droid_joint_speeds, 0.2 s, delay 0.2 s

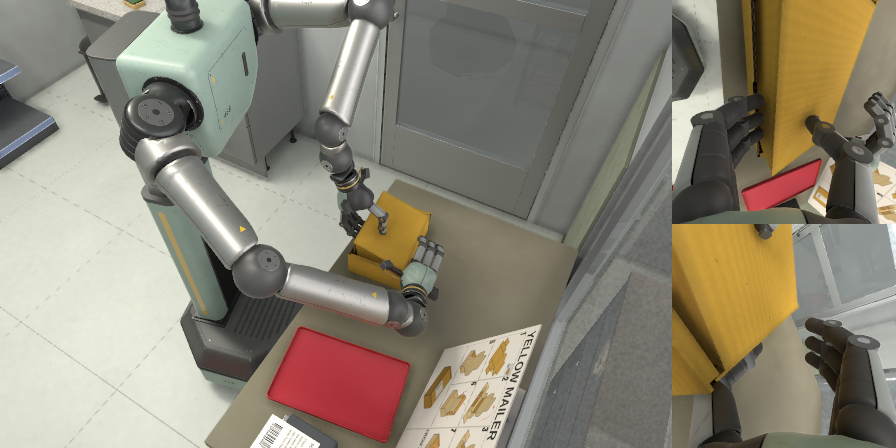R joints 63 34 -93 54 -25 62 61, 618 -94 915, -3 97 -26, 38 25 89, 49, tips 0 -35 145, 23 32 146, 0 32 147, -23 33 146. L joints 106 -5 -122 107 -58 -17 11, 479 -68 940, 39 -7 -92, 91 -14 39, 48, tips 0 34 145, 23 -31 147, 0 -31 147, -23 -31 147. Torso joints 799. Base. Camera 645 -867 1934, -20 61 -77, 96 28 -3

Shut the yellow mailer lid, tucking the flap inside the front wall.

[0.00, 0.00, 0.00, -0.01, 0.00, 0.00, 0.00, 0.63, 0.000, 0.008, -0.003, 0.000, -0.014, 0.000, 0.000, -0.014, 0.000, 0.000, -0.010, 0.000, 0.00, 0.03, 0.02, -0.04, 0.01, 0.12, -0.07, 0.64, 0.000, 0.011, 0.000, 0.000, -0.020, 0.002, 0.000, -0.014, 0.001, 0.000, -0.014, 0.001, 0.000, 0.000, 0.000, 0.00]
